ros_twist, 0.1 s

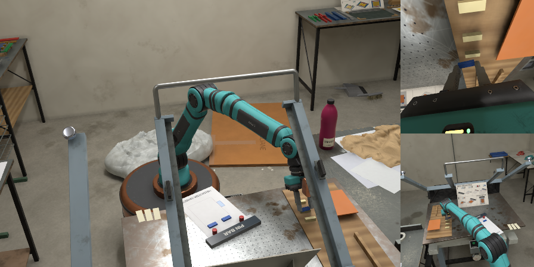R 1032 -119 70, 39 -18 -90, 42 91 0, 35. Base. Camera 1736 -1171 1090, -67 55 -49, 66 75 -6

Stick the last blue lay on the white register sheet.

twist: {linear: {x: -0.176, y: -0.094, z: 0.016}, angular: {x: -0.01, y: 0.01, z: 1.19}}
gripper: {position: 0.000}
cmd_vel: {linear: {x: 0.000, y: 0.000}, angular: {z: 0.00}}
